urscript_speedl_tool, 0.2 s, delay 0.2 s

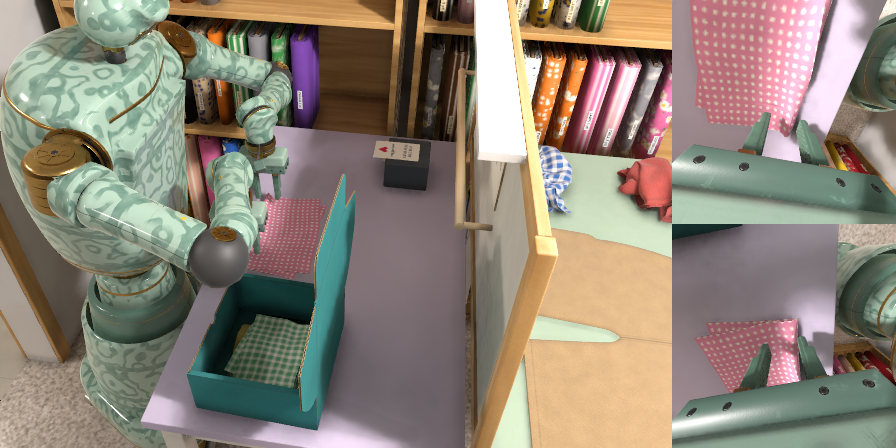R -196 904 943, 5 100 6, -99 4 11, 38. L -164 904 1133, 5 100 -5, -99 6 16, 38. Base. Camera 944, 0 66 75, 100 0 0

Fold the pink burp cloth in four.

speedl(in_tool([-0.002, -0.050, -0.046, -0.04, 0.00, 0.01]), a=5) # right
rq_move(167) # right
speedl(in_tool([-0.002, -0.051, -0.046, -0.03, 0.01, 0.00]), a=5) # left
rq_move(168) # left
set_base([0.000, 0.000, 0.00])
